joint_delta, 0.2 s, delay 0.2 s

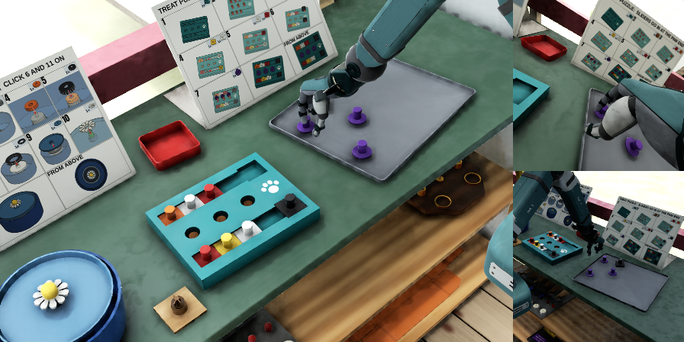R joints -9 42 106 -7 20, 649 118 891, 3 22 -98, 99 -13 0, 19, tips 15 23 124, 15 71 125, 6 43 74. Torso joints 663. Camera -222 764 1785, 63 -36 -68, -57 -82 -9

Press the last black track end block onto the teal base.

R577554400530575500t500500499i500500500m500500499
